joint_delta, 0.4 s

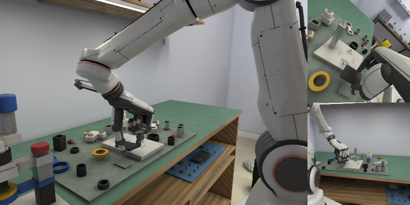R joints -34 7 112 -62 95 92, 482 133 73, -5 -1 -100, 25 -97 -1, 28, tips 21 33 176, 21 100 178, 9 64 89, -14 60 79, -31 59 72. Torso joints 328. Base. Camera -117 462 359, 80 -56 -21, -57 -82 1

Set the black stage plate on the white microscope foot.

R592547441484468383484t501517497i502483497m500499501r500500499l501499500
